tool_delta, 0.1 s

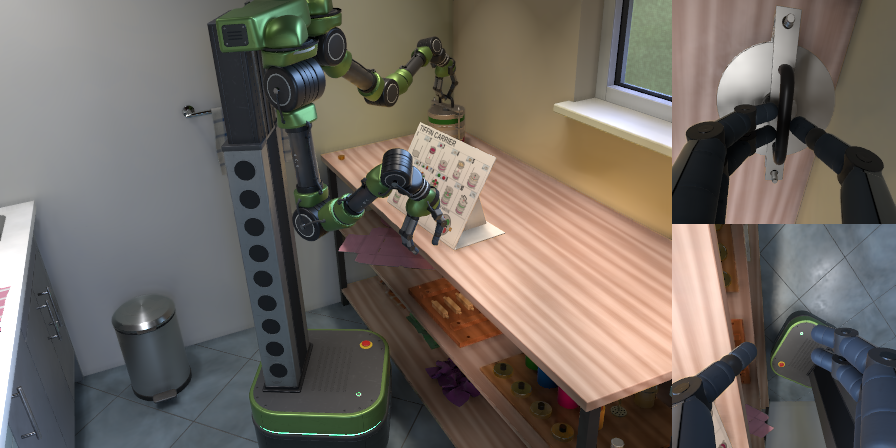R 152 806 1430, -1 100 -1, -90 -1 -44, 48, tips 0 -33 146, 12 32 146, -12 32 147. L 386 763 2582, 4 99 15, 90 -10 43, 10, tips 0 14 145, 12 -14 147, -12 -14 147. Base. Camera 1762, -4 45 89, 100 9 0

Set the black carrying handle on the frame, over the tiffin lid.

R500500500500500500501t500500500i500500500m500500500 L503498487500500500509t500506500i500494500m500494500 B500500500
